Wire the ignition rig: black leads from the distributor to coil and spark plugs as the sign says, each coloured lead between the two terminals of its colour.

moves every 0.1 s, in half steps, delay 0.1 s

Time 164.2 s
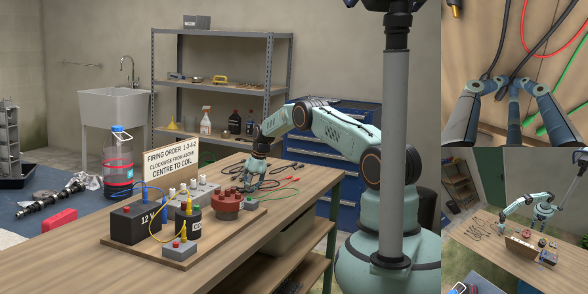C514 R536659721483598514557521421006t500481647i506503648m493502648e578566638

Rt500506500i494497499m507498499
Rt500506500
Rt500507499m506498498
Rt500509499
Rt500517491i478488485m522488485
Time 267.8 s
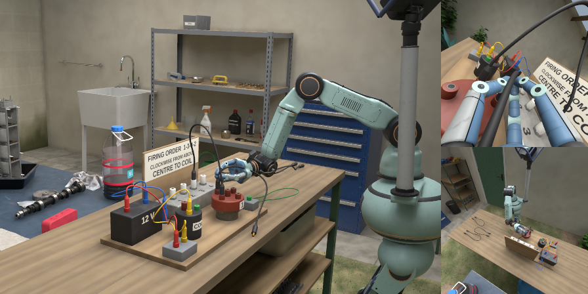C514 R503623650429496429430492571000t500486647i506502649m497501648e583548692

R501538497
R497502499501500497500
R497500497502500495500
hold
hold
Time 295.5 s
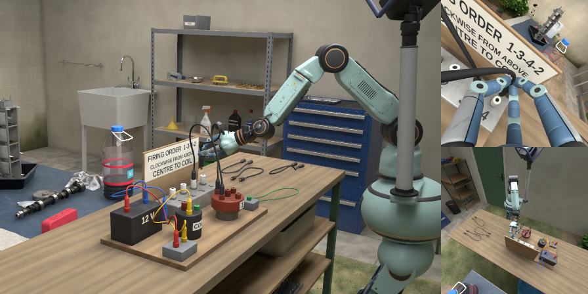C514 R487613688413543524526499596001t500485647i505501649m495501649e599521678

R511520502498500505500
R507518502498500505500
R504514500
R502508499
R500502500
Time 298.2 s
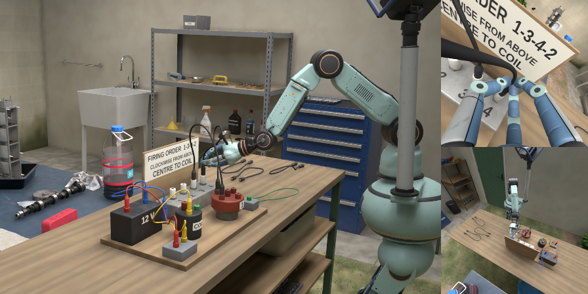C514 R490622689411540523526502596000t500486647i505502648m496500648e594527678

R499528498
R499532498
R499536498
R499542498
R496504500500500500500
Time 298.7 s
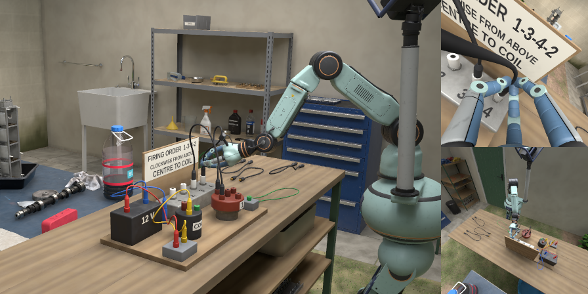C514 R490623689411538524527503596000t500486647i505502648m497500648e593528678

R497502497500500496500
hold
hold
R498508501
hold
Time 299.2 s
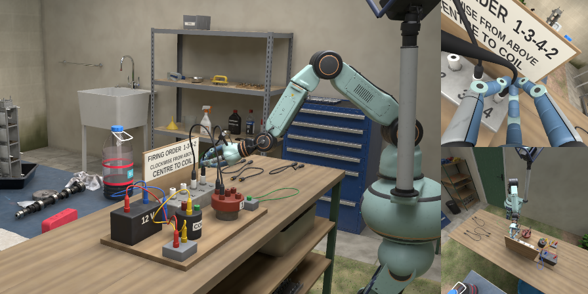C514 R489622689411539524527502596000t500486647i505502648m497500648e594527678

hold
R502508499500500496500t500530479i460478456m539479457
Rt500497497i488494490m511496491
Rt500481500i505504500m494506500
R499508498i503505499m495506500
Rm495504500
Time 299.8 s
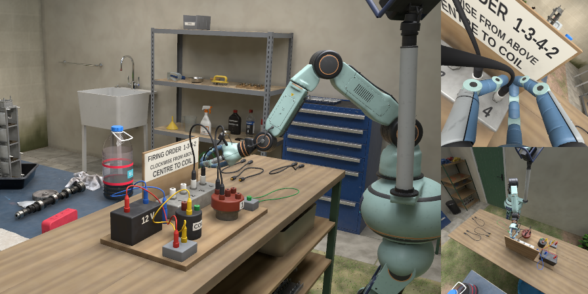C514 R489623689412540524527502596011t500474646i509502648m495503646e594527678

Ri500501499
Rm496501500
Rt500499500m495500500
Rm495500501
Rm497499501
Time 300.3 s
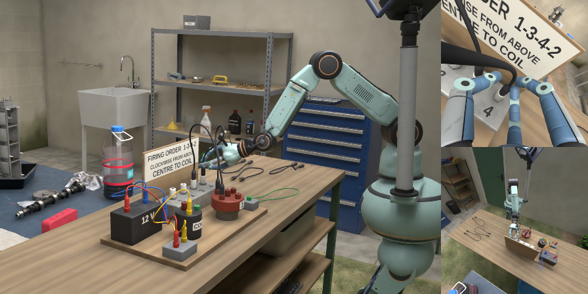C514 R489623689412540524527501596021t500466647i509505647m490506646e594527678

Rm499498502
Rm502497502
R504500500m503497501
R529498502499498496500m504497499
R557494508499500492500m504497497
R585490525502504489500m501500498
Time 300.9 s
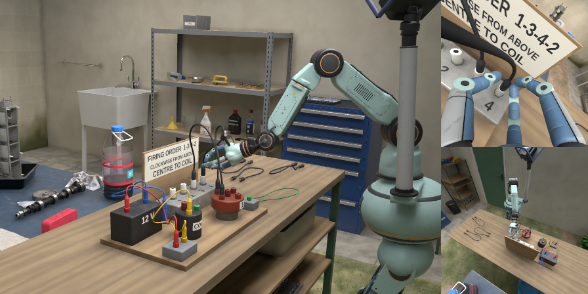C514 R494623689412542523526501597019t500466647i509505647m493503648e595526679

R599490539501506487500m499502500
R594484549496510491500m498503500
R579476553492516495500
R552478544482526503500m499501500
R529482532471534509500
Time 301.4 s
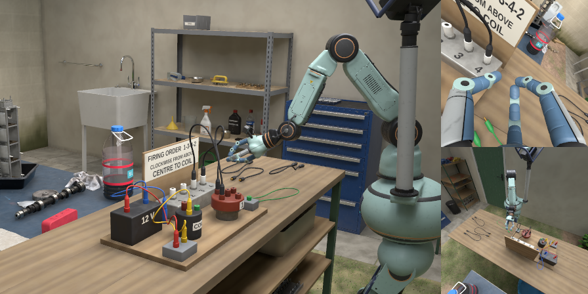C514 R517619700418550529535503593019t500466647i509505647m492505646e609513683

R516486524466538513500
R511488524465538514500
R511490522465536516500
R511490522466536517500
R508492521468536517500
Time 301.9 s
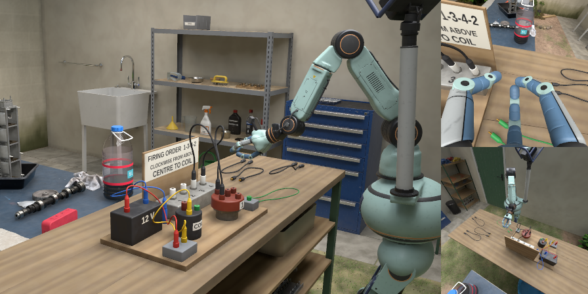C514 R522615707423550540561538570020t500466647i509505647m492505646e613509683

R506494521468538517500
R506494521469536519500
R508494521469536519500
R508496521469536519500
R505496519469538520500
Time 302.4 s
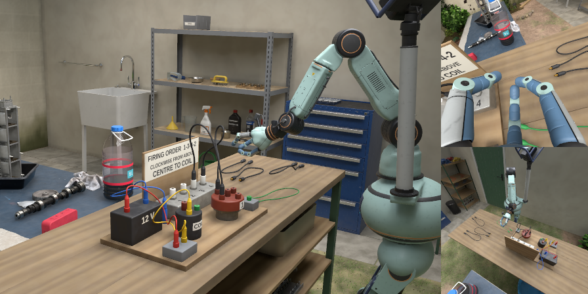C514 R524613713430551550569565531020t500466647i509505647m492505646e614508683

R505498519470538522500
R505498519470536522500
R505498519472536522500
R505498519472536522500
R503498518472536522500
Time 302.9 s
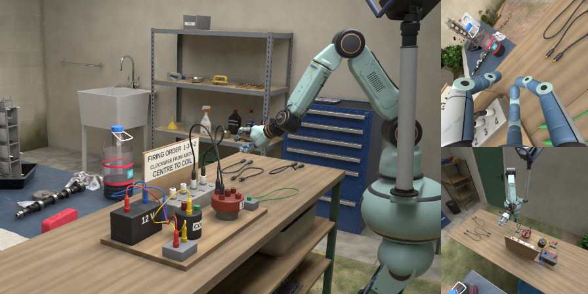C514 R526613719438553558556581487020t500466647i509505647m492505646e614508683

R503498518471538524500
R505500518473538523500
R505500518473536525500
R503498518475536525500
R503500518475536525500
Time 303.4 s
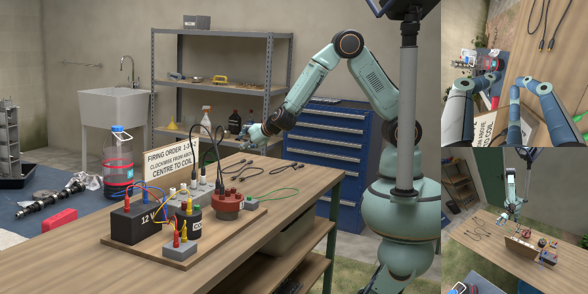C514 R527613724446555564525583450020t500466647i509505647m492505646e613509684

R503500518473538525500
R505500518475538525500
R504500516476538526500
R502500516476538526500
R503500518478538526500
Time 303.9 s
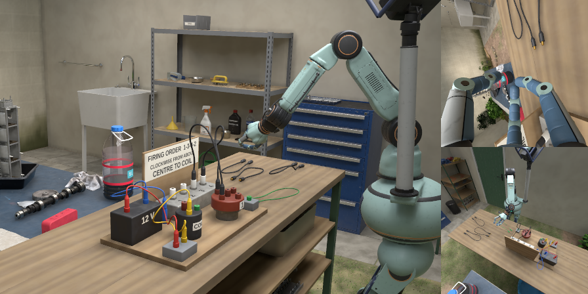C514 R529613729456559568483569429020t500466647i509505647m492505646e612510685

R503500518479536528500
R502500516479538528500
R502500516479538528500
R504500516479538528500
R504500516479538528500
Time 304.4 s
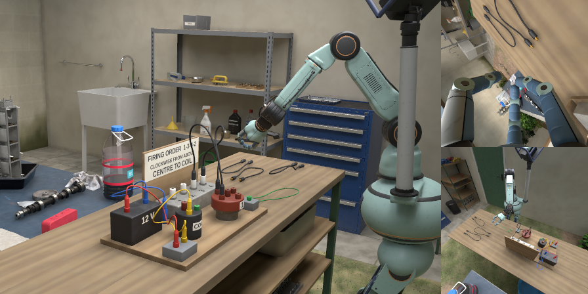C514 R530613734464563569442544431020t500466647i509505647m492505646e611511686

R502502516480538525500
R502502516480540527500
R502502516480540527500
R502502516480540527500
R502500516482538526500
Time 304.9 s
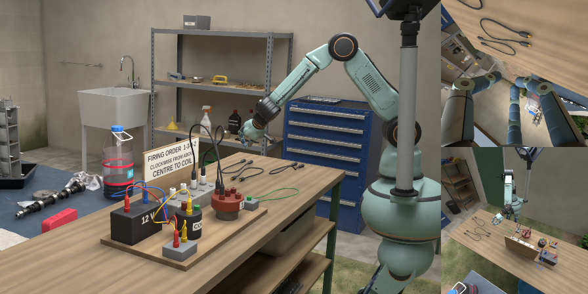C514 R531613738473568568412513453020t500466647i509505647m492505646e610512688

R502500516482540526500
R504502516482540526500
R505504518483540528500
R503504518485540527500
R502504516484542525500
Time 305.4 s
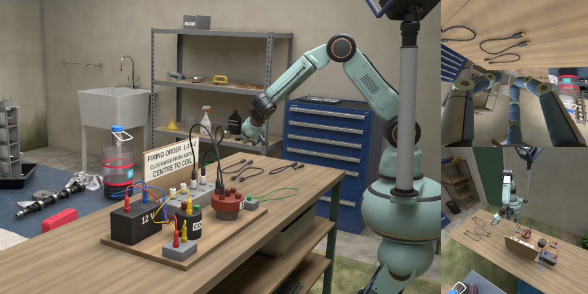C514 R532614743480573565402483490020t500466647i509505647m492505646e610513691

R501504514484542525500
R502504516484542525500
R502504516484542525500
R504504516484542525500
R504504516484542525500
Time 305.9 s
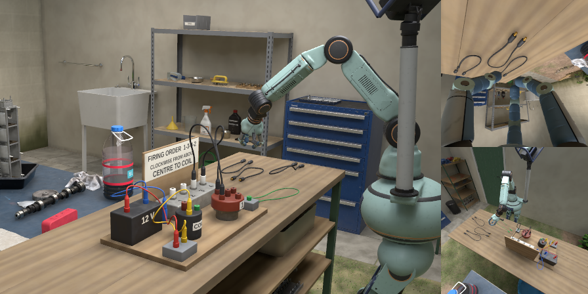C514 R533615747487579560414461532020t500466647i509505647m492505646e608514694

R502506516484544525500
R502506516486544525500
R504508516487542522500
R502506516485544523500
R502508516485544523500
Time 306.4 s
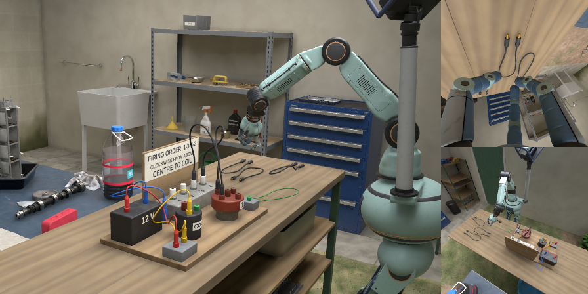C514 R534617751492584553445451568020t500466647i509505647m492505646e608516697

R502508516487544522500
R503508514486544520500
R504510516486544520500
R504510516486544520500
R503510514486546520500
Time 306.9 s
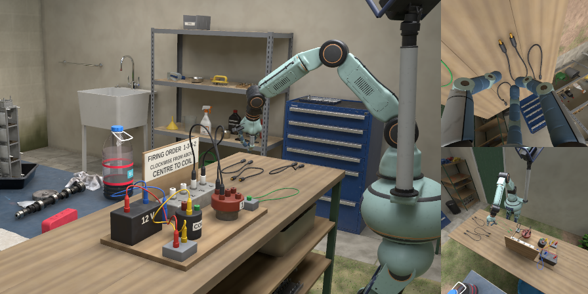C514 R535620755495589545490455589020t500466647i509505647m492505646e607518701

R503512514486546520500
R503514514486546518500
R503512514485546517500
R502514512487546516500
R503514514487546516500
